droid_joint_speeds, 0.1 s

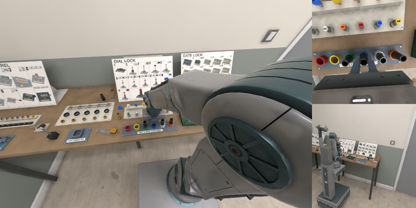R joints 15 -8 37 139 3 40 19, 345 114 50, 14 0 -99, 1 -100 0, 21. Torso joints 401. Base. Head -7 46. Camera 3 141 563, 69 -8 -72, -11 -99 0

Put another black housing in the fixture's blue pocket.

[0.00, 0.04, 0.02, 0.02, -0.04, -0.05, 0.04, 0.90, 0.000, 0.000, 0.000, 0.00, 0.00, 0.00]
